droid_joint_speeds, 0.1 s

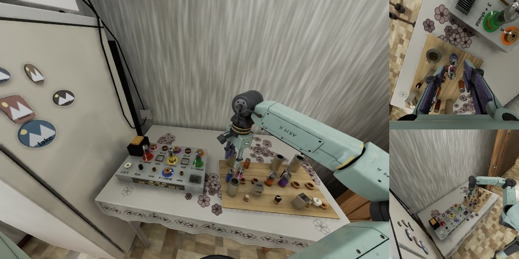R joints 55 104 -73 115 -69 99 -71, 635 39 159, 0 0 -100, 71 70 0, 41. Torso joints 570. Base. Head 24 35. Camera 237 35 566, 75 33 -58, 40 -91 0

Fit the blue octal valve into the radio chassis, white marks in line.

[0.02, -0.16, -0.13, 0.08, -0.18, -0.08, -0.46, 0.66, -0.001, 0.000, 0.000, 0.00, 0.00, 0.00]
